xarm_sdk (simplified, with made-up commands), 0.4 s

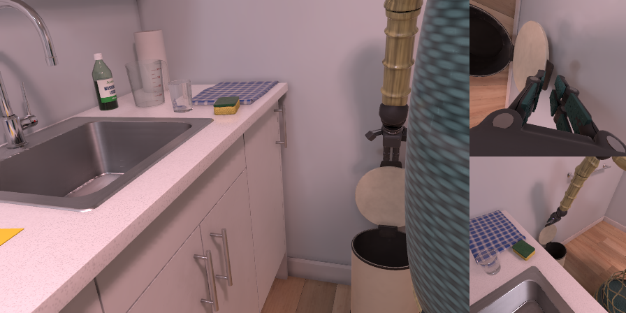R 791 -506 662, 39 -40 -83, 57 -60 56, 21. Camera -193 500 1209, 86 -36 -36, -41 -91 -9
arm.set_servo_cartesian([790.9, -505.5, 662.3, 145.9, -0.5, 43.8])
arm.set_gripper_position(158)

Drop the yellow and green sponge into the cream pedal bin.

arm.set_servo_cartesian([793.1, -449.3, 734.0, 140.2, -8.8, 33.4])
arm.set_gripper_position(246)
